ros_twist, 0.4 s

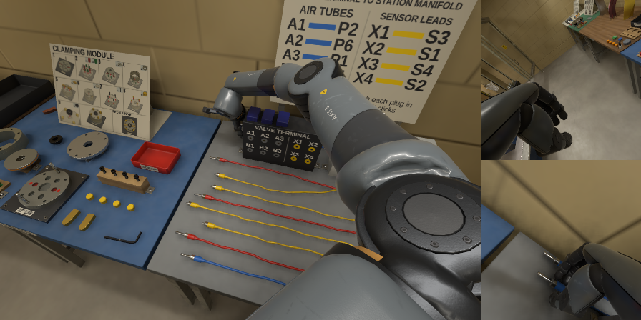R 671 -450 17, -10 -8 -99, 49 -87 2, 22, tips 17 28 123, 25 67 124, 6 66 124, -13 41 67. L 248 525 508, 0 1 -100, -68 -73 -1, 22, tips 16 -28 124, 25 -66 124, 6 -66 124, -13 -40 66. Base. Head -35 48. Camera 115 -43 616, 55 -38 -74, -57 -82 0

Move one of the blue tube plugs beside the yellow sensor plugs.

right_twist: {linear: {x: 0.002, y: 0.003, z: -0.003}, angular: {x: 0.00, y: 0.00, z: 0.00}}
right_gripper: {position: 0.019}
right_thumb: {thumb_x: 0.000, thumb_y: 0.012, thumb_z: 0.000}
right_index: {index_x: 0.000, index_y: -0.001, index_z: 0.000}
right_middle: {middle_x: 0.000, middle_y: -0.003, middle_z: -0.002}
right_ring: {ring_x: 0.000, ring_y: 0.000, ring_z: -0.002}
left_twist: {linear: {x: -0.002, y: 0.001, z: 0.000}, angular: {x: 0.00, y: 0.00, z: 0.00}}
left_gripper: {position: 0.022}
left_thumb: {thumb_x: 0.000, thumb_y: 0.000, thumb_z: 0.000}
left_index: {index_x: 0.000, index_y: 0.000, index_z: 0.000}
left_middle: {middle_x: 0.000, middle_y: 0.000, middle_z: 0.000}
left_ring: {ring_x: 0.000, ring_y: 0.000, ring_z: 0.000}
cmd_vel: {linear: {x: 0.000, y: 0.000}, angular: {z: 0.000}}
head: {pan: 0.00, tilt: 0.00}
